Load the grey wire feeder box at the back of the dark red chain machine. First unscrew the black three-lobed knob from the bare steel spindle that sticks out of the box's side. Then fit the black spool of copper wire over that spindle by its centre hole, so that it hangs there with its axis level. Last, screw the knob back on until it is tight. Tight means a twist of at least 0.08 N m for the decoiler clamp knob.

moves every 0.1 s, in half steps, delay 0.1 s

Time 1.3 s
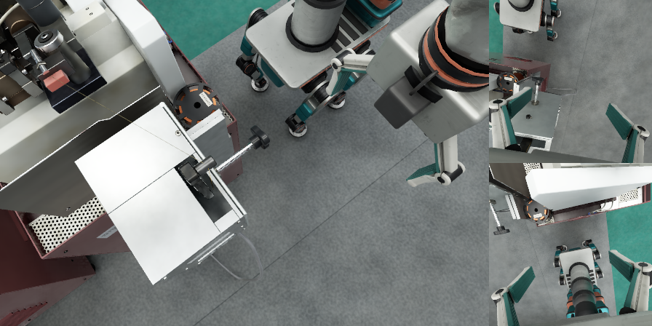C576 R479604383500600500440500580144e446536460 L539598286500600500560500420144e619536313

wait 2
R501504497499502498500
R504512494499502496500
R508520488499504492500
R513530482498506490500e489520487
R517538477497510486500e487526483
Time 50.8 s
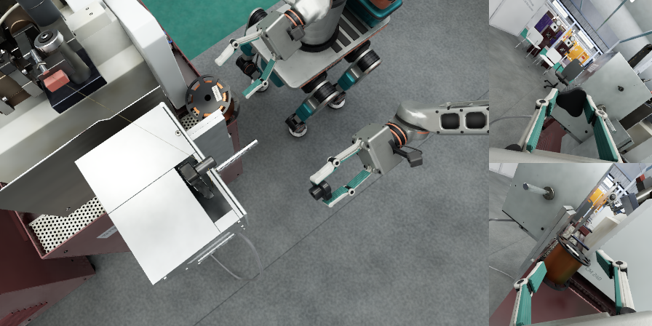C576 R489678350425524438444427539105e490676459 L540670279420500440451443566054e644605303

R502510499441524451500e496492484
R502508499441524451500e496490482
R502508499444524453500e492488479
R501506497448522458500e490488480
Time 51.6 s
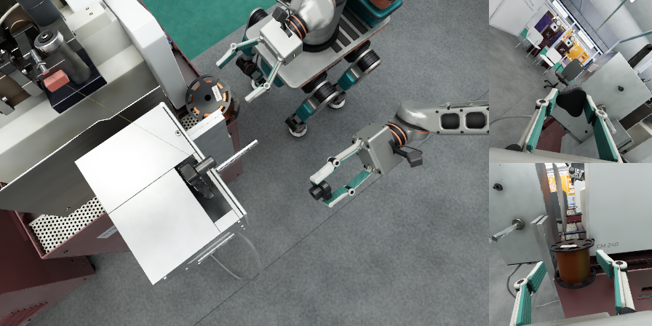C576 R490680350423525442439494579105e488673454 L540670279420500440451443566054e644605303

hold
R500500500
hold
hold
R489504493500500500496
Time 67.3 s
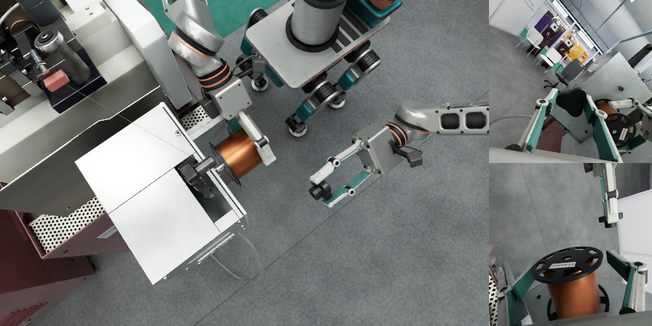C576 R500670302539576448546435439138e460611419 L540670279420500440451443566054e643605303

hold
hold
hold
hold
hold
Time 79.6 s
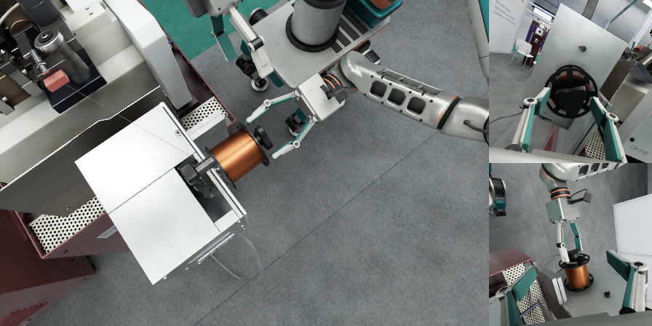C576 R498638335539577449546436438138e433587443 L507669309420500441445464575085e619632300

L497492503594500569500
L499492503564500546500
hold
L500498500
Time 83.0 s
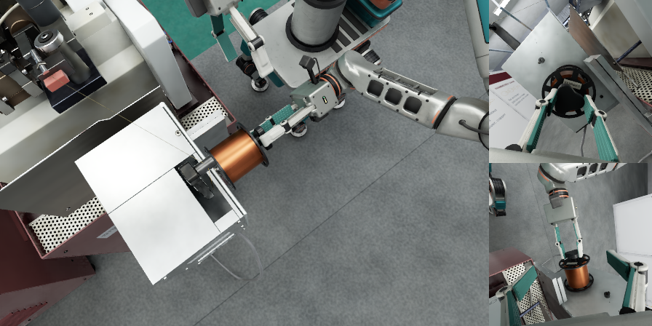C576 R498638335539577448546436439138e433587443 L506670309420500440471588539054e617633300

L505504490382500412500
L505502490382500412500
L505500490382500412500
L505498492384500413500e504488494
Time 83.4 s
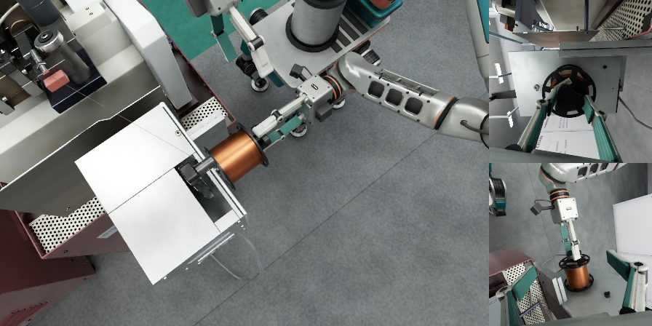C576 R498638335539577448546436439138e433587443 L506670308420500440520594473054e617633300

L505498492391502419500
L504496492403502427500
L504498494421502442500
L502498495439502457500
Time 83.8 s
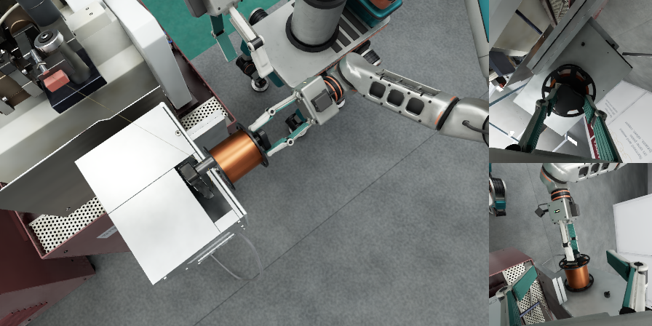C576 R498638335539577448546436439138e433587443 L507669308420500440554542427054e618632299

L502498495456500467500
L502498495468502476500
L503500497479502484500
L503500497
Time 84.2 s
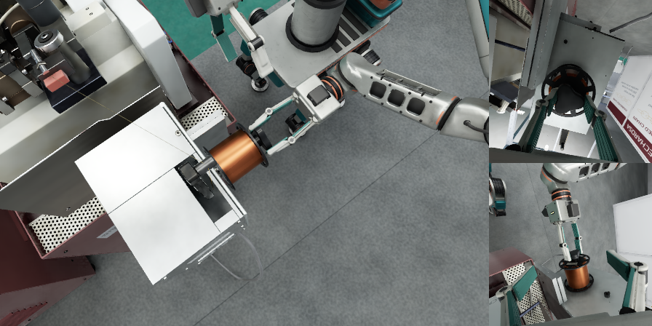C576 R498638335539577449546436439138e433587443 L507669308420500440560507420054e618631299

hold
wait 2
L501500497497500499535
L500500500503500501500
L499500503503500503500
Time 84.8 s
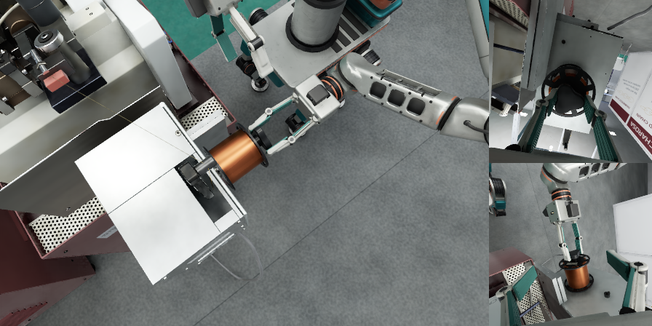C576 R498638335538577449546436438138e433587443 L507669307420500440560504420057e618632299

L498498507
L502498510
L511500513
L525500521
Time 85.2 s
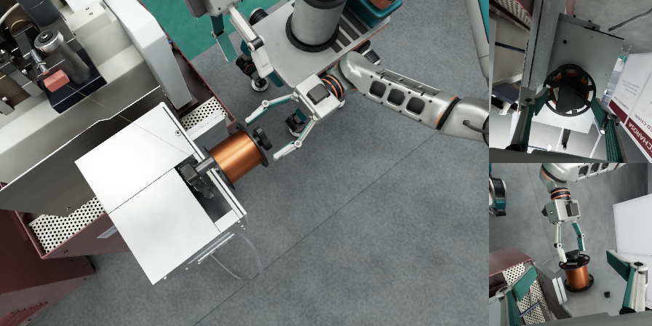C576 R498638335538577449546436438138e433587443 L507669308420500440560506420090e618632300

L539500530
L554500542e526498507
L565500548
L568500551
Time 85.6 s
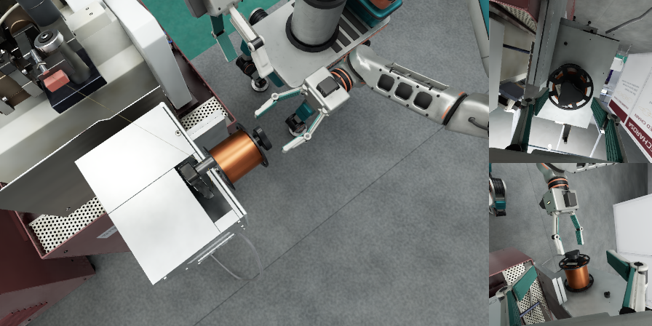C576 R498638335539577449546436438138e433587443 L514669314420500440560506420090e621632301

L565500548
L553500538
L536500527
L520500514
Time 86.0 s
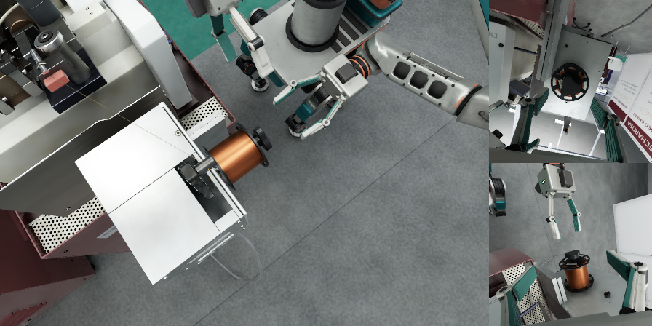C576 R498638335539577449546436438138e433587443 L524669321420500440560506420090e627633303

hold
L503500501
hold
hold
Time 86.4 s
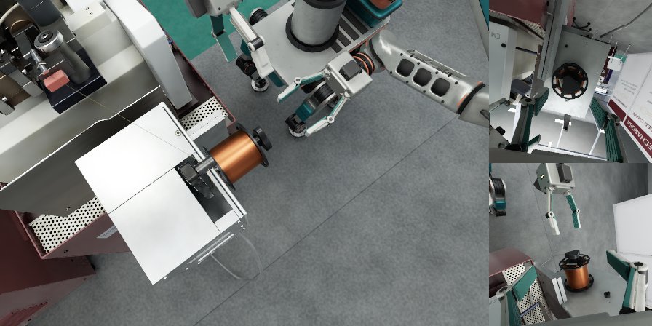C576 R498638335539577449546436438138e433587443 L526669322420500440560506420090e628633304

hold
hold
hold
hold
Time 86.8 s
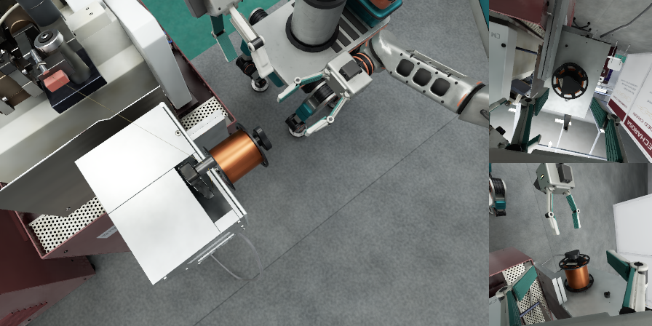C576 R498638335538577449546436438138e433587443 L526669322420500440560506420090e628633304

hold
hold
hold
hold
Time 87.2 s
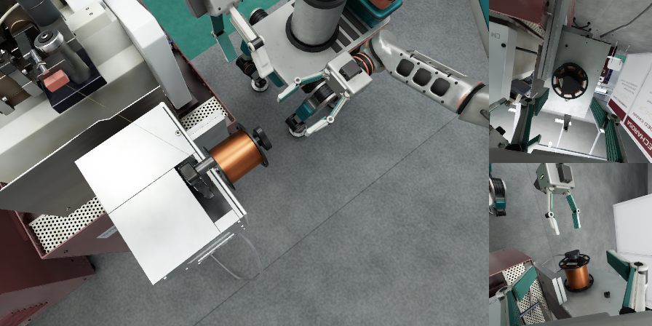C576 R498638335538577449546436438138e433587443 L526669322420500440560506420090e628633304

done
